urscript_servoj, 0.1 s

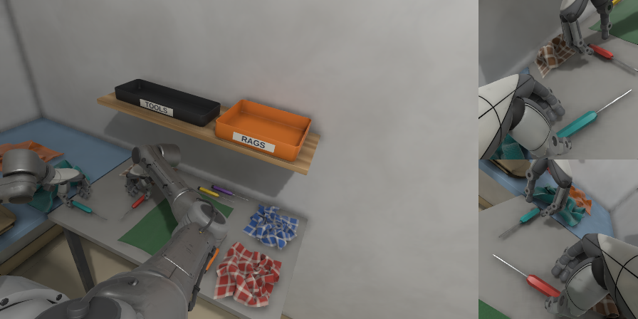R joints 61 4 -57 64 72 -61 -33, 634 186 40, 0 -1 -100, -1 100 -1, 35, tips 14 25 134, 25 76 135, 6 77 135, -11 78 131. L joints 1 54 -27 127 21 -68 47, 507 347 42, 0 0 -100, -100 4 0, 35, tips 14 -25 134, 25 -77 135, 6 -77 135, -11 -77 131. Torso joints 761. Base. Camera 62 -352 752, 78 25 -57, 38 -91 13
servoj([1.0663, 0.0769, -0.9972, 1.1250, 1.2633, -1.0566, -0.5696]) # right
rq_move(168) # right
set_thumb([0.014, 0.025, 0.134]) # right
set_index([0.025, 0.076, 0.135]) # right
set_middle([0.006, 0.077, 0.135]) # right
set_ring([-0.011, 0.078, 0.131]) # right
servoj([0.0252, 0.9419, -0.4662, 2.2203, 0.3679, -1.1882, 0.8214]) # left
rq_move(168) # left
set_thumb([0.014, -0.025, 0.134]) # left
set_index([0.025, -0.077, 0.135]) # left
set_middle([0.006, -0.077, 0.135]) # left
set_ring([-0.011, -0.077, 0.131]) # left
set_torso([0.761])
set_base([0.000, 0.000, 0.0000])

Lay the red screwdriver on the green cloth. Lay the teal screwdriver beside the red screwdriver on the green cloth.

set_index([0.025, 0.076, 0.136]) # right
servoj([0.0238, 0.9413, -0.4667, 2.2227, 0.3661, -1.1895, 0.8222]) # left
set_middle([0.006, -0.076, 0.135]) # left
set_base([0.000, 0.000, -0.0001])
